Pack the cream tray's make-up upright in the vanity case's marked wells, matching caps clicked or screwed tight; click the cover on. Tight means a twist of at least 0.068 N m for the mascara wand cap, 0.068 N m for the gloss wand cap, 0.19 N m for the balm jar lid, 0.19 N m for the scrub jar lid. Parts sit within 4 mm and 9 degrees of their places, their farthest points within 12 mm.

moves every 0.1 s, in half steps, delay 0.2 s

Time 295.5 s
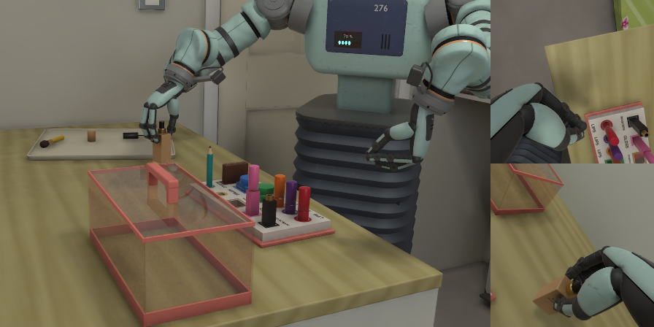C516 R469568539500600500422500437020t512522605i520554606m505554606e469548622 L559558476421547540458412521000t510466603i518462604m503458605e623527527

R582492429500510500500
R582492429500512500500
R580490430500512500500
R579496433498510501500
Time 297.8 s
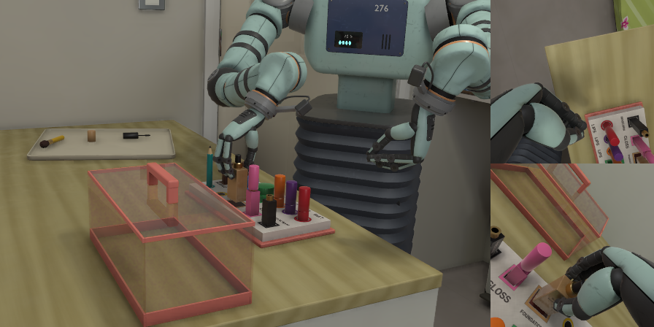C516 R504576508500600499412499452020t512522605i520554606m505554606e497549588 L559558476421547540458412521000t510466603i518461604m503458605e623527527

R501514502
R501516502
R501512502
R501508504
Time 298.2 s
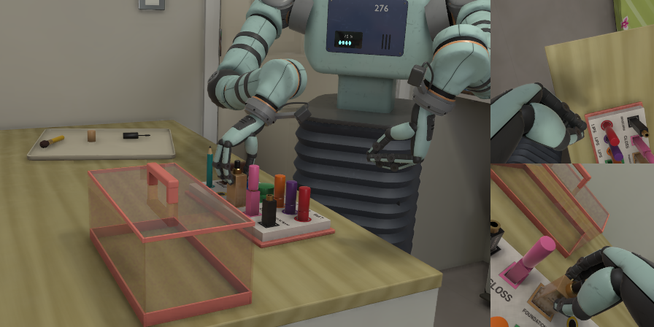C516 R504580508499600499412499453020t512522605i520554606m505554606e497549589 L559558476421547540458412521000t510466603i518462604m503458605e623527527

hold
hold
hold
Rt501505499i499497499m500497499
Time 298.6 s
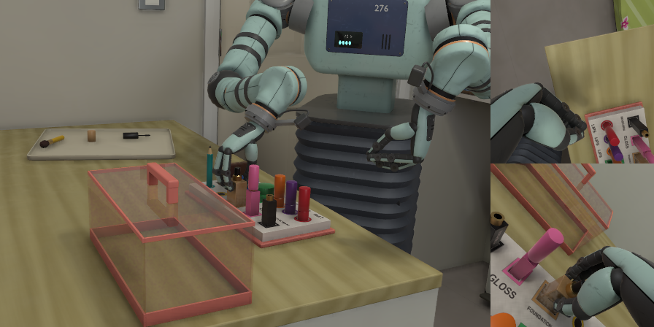C516 R504582508499600499412499453020t512522605i520554606m505554606e497550589 L559558476421547540458412521000t510466603i518462604m503458605e623527527

Rt500501500i500499500m500499500
R499494503t500499500i500501500m500501500
Rt500499500i500502500m500502500
R501494502t500498500i500503500m500503500
R501490502t500497500i500503500m500503500
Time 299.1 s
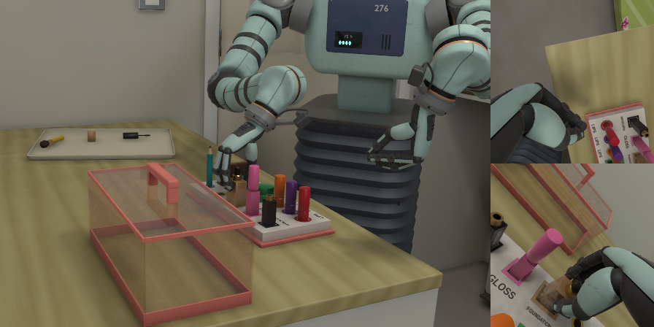C516 R504581508499600499412499453023t512520605i520555606m505556606e497550589 L559558476421547540458412521000t510466603i518462604m503458605e623527527

R501470502t500493500i500509500m500508500e498490490
R500450504t500491499i500511499m500511499e497488488
R488436520501502502500t500493499e497496497
R475434540501504502500i500505500
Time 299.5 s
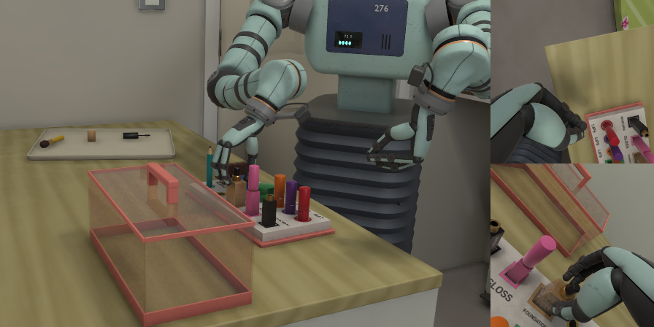C516 R504576508500600499412499453037t512514605i520563606m505563606e497549588 L559558476421547540458412521000t510466603i518462604m503458605e623528527

R456458564500506500500t501499500
R442486583502508499500 Li501498500
R434498590502510499500e474536566
R434502590503510501500e471532569
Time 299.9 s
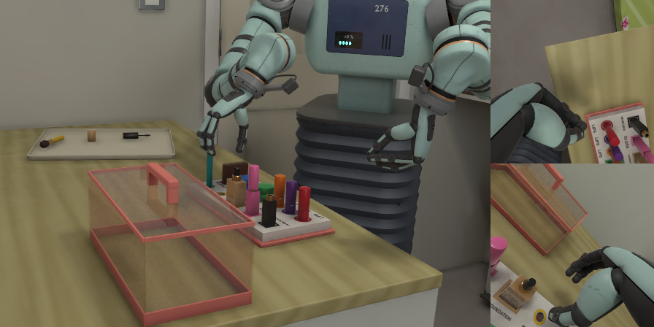C516 R495567520500600499410499457046t513510604i520568606m505568605e494555596 L559558476421547540458412521000t510466603i518462604m503458605e623528527

R434502590503510501500e476528570
R434500590503510501500e477524573
R437500591501510502500e475518574
R437500591500510500500e472512577 Li500498500
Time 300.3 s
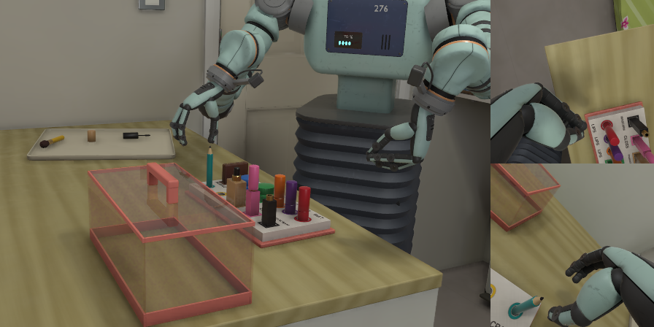C516 R480567539500600499407499463045t513510604i520568606m505568605e488561612 L559558476421547540458412521000t510466603i519462604m503458605e623527527

R434500590502510499500e469504579
R434500590503510501500e466494584
R437500591503508501500e466488589
R439500591502508499500e468482590
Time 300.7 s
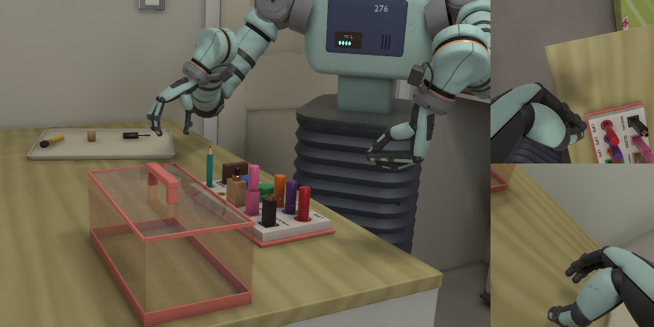C516 R465568559500600499405499470045t513510604i520568606m505568605e481562631 L559558476421547540458412521000t510466603i518462604m503458605e623527527

R438500589502510499500e475478589
R435498588501510502500
R438498589501510502500
R438498589500508500500
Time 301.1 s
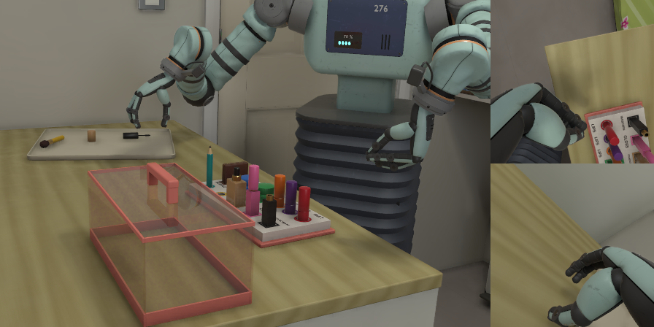C516 R451568578500600499403500476045t513510604i520568606m505568605e475557652 L559558476421547540458412521000t510466603i518462604m503458605e623527527

R438498589500508500500
R438498589503510501500
R440500588503510501500
R439500586501510502500
